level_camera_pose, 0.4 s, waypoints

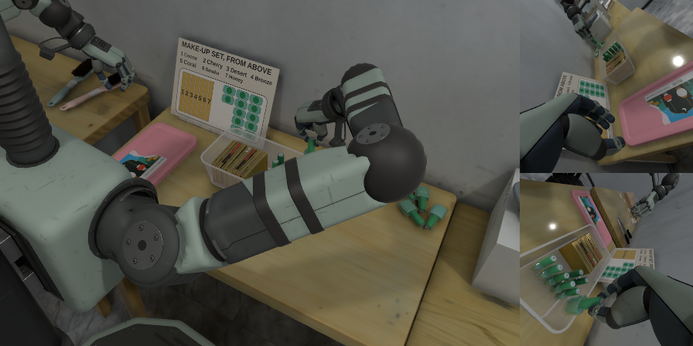R 104 634 727, 12 97 19, -83 0 55, 4, tips 15 27 105, 15 49 106, 6 38 53, -9 37 46. L -344 621 907, 1 100 0, -99 1 12, 23, tips 12 -22 104, 18 -57 105, 4 -57 106, -11 -57 102. Base. Camera 795, -1 71 70, 100 1 0
R526658432512597519417500555004t500500500i500500500m500500500r500500500 L414655477501600500401501512023t500500500i500500500m500500500r500500500 B500500500

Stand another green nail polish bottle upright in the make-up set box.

R526667432511598519422497562000t502514496i502487495 Lt500501500r500501500
